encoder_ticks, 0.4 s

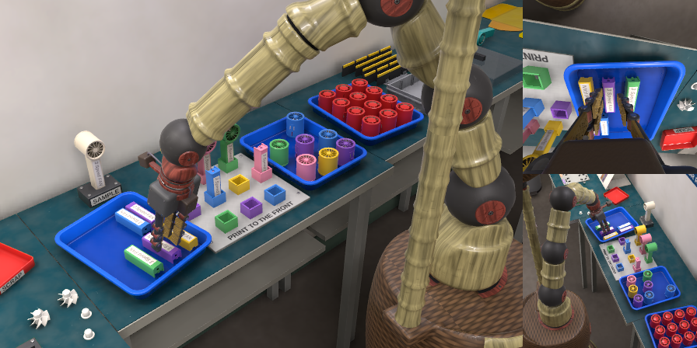R joints -65 21 5 108 -21 34 -123, 343 529 852, 28 12 -95, -40 91 0, 30. Torso joints 49. Base. Camera -565 781 1660, 72 -38 -58, -47 -88 -1
1311,2284,2104,3275,1805,2438,653,30,49,0,0,2048

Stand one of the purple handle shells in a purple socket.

1311,2295,2116,3277,1790,2413,670,30,49,0,0,2048
